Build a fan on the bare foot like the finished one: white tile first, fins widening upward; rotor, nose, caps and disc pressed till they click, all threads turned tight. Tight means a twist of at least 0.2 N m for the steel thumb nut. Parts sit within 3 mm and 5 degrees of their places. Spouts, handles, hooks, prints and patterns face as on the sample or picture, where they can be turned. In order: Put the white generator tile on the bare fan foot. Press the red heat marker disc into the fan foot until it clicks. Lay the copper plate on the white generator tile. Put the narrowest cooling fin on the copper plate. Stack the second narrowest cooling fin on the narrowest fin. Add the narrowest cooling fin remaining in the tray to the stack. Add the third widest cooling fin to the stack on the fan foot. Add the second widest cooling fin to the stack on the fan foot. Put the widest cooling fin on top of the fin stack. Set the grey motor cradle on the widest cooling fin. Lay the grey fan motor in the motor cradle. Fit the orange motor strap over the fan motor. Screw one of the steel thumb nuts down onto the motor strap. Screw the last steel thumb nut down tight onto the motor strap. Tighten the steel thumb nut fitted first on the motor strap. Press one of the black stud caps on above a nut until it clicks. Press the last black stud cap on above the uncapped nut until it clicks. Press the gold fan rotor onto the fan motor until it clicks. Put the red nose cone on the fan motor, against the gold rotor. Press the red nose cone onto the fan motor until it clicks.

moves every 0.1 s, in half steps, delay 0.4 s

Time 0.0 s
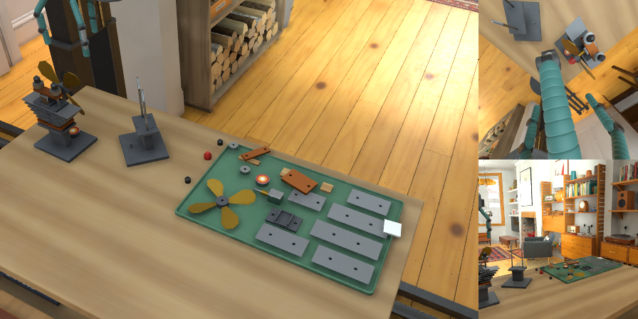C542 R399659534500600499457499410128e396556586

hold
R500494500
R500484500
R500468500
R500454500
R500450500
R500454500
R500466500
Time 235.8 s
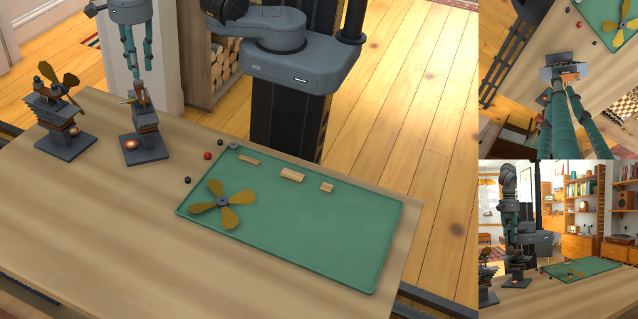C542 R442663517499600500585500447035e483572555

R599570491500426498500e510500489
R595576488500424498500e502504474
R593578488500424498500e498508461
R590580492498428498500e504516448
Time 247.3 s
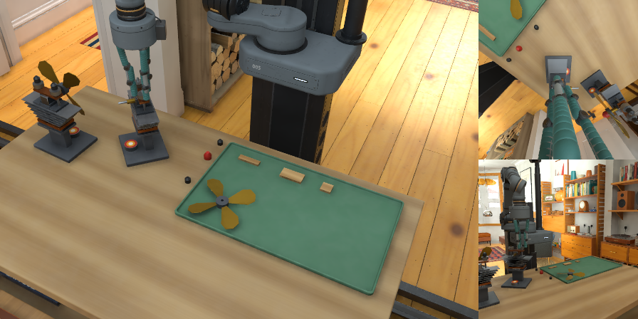C542 R445672504501600500447500415024e477577548

R498500502502602500500
R498500502502602502500
R498500502502604500500
R498500502502602500500
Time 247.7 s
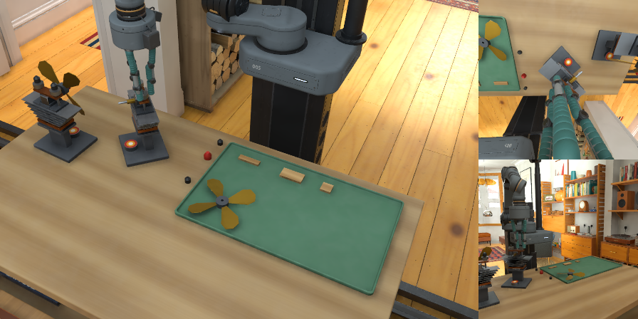C542 R445672504501600500403501477024e477576547

R498500502502602500500
R498500502502604500500
R498500502502604500500
R498500502502602500500e498502502
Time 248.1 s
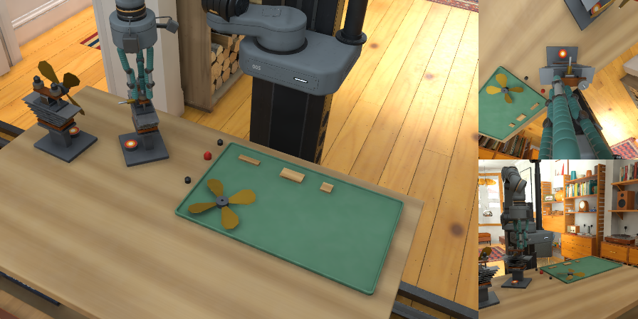C542 R445672504501600500421501561024e477576547

R498500502502602500500
R500500502502604500500
R500500502502604500500
R500500502502602500500
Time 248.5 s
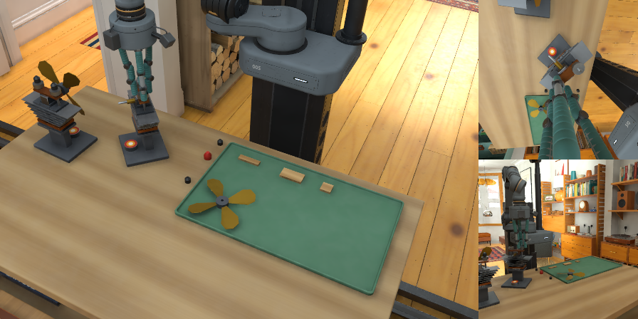C542 R445673504501600499487501599024e477576547

R500500502502602500500
R500500502502602500500
R500500502504604499500
R500500500504604499500
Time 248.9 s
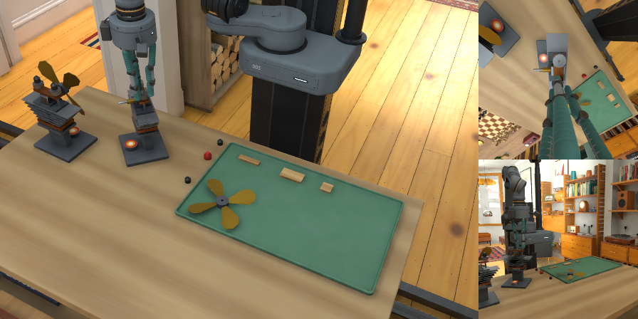C542 R445673504500600499561500579024e478575546

R500500500502602500500e500500498
R500500500502602500500
R500500500502602500500
R500500500502596500500
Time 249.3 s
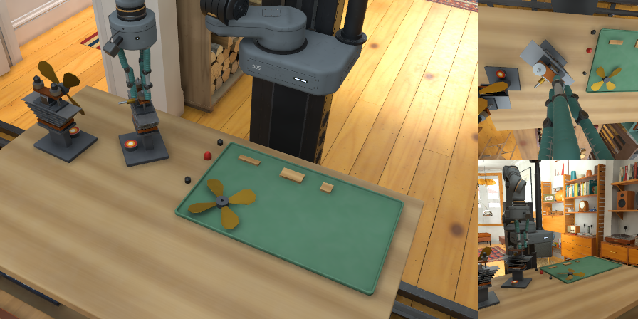C542 R444673504501600500599499513024e478574545

R500500500502560500500
R498500500502520500500
hold
hold
